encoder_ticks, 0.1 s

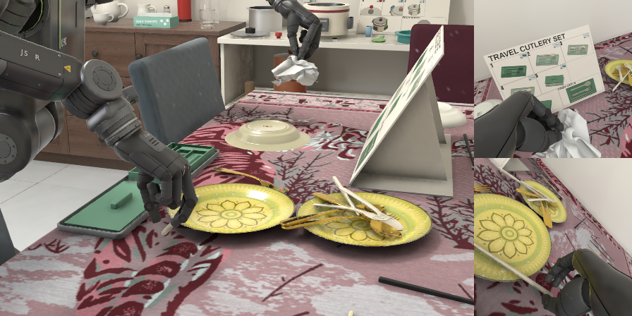R joints 57 101 -80 135 33 -48 72, 339 -408 802, -1 -4 -100, 98 -19 0, 18, tips 15 31 124, 24 63 125, 6 64 125, -10 40 66, -22 39 60. L joints 104 49 -98 91 102 -45 29, 579 153 954, -13 -40 -91, -95 31 0, 0, tips 15 -41 125, 24 -50 126, 3 -46 125, -10 -43 56, -22 -42 51. Torso joints 227. Base. Camera 479 -1302 1197, -3 95 -32, 100 3 -1
2694,3193,1134,3583,2426,1501,2863,18,15,31,124,24,63,125,6,64,125,-10,40,66,-22,39,60,3237,2611,928,3080,3206,1540,2374,0,15,-41,125,24,-50,126,3,-46,125,-10,-43,56,-22,-42,51,227,0,0,2048

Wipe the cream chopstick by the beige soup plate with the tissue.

2688,3172,1125,3585,2394,1474,2887,18,15,31,124,24,64,125,5,63,125,-9,40,66,-21,39,60,3237,2611,928,3080,3206,1540,2374,0,17,-60,117,21,-41,122,5,-39,121,-10,-42,56,-21,-42,50,227,0,0,2048
